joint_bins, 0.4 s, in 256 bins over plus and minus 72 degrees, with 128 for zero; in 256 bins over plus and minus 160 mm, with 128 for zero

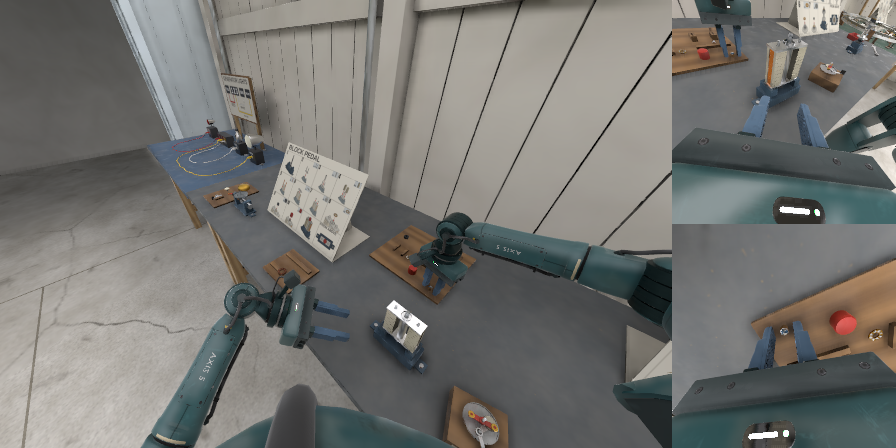R joints 65 57 -82 90 -104 77 -79, 473 -337 23, 0 0 -100, 93 38 0, 26. L joints 12 6 -24 101 -103 83 -68, 359 -62 94, -17 -93 -34, -98 19 -2, 40. Torso joints 446. Base. Camera 115 -12 548, 79 -11 -60, -14 -99 0

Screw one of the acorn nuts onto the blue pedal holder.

128 128 128 128 128 128 128 1 128 128 128 128 128 128 128 93 128 128 128 128
